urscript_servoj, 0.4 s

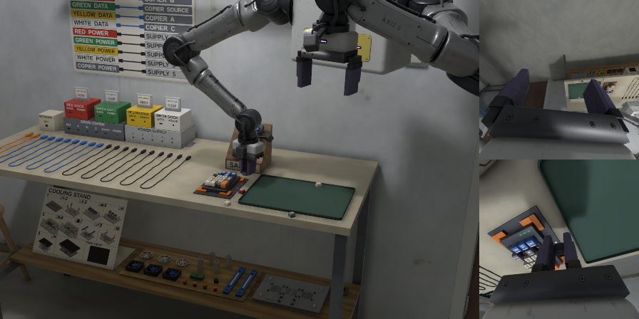R joints 26 66 -123 121 -6 -52 -75, 32 -339 63, 0 0 -100, -3 100 0, 18. L joints 77 41 -58 102 85 -115 57, 524 225 538, 0 0 -100, 0 -100 0, 94. Torso joints 587. Base. Camera 1516 783 800, -74 -58 -35, -62 79 1
servoj([0.4594, 1.1547, -2.1514, 2.1077, -0.0977, -0.9094, -1.3151]) # right
rq_move(207) # right
servoj([1.3492, 0.7087, -1.0090, 1.7784, 1.4811, -2.0092, 1.0020]) # left
rq_move(0) # left
set_torso([0.587])
set_base([0.000, 0.000, 0.0000])

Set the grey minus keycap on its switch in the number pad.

servoj([0.5316, 1.2395, -2.1912, 2.0305, -0.0857, -0.7443, -1.6115]) # right
rq_move(217) # right
set_base([0.000, 0.000, -0.0003])
